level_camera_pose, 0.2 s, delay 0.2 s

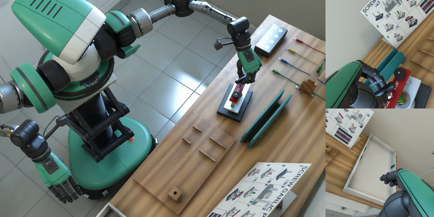R -317 1054 357, 0 100 0, 65 0 -76, 96, tips 15 -12 123, 21 106 124, 4 106 125, -13 107 122, -28 104 102. L 304 1145 803, 0 100 -1, -52 1 86, 10, tips 15 -31 124, 24 -57 125, 7 -57 125, -10 -43 56, -22 -42 51. Base. Camera 2223, -1 86 50, 100 2 0
R421764339500600500565500424096t500500500i500500500m500500500r500500500l500500500 L576786451500600499448501586010t500500500i500500500m500500500r500500500l500500500 B500500500

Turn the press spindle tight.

L575786450500600498478502597000t502481494i498509497m499510495l501500500
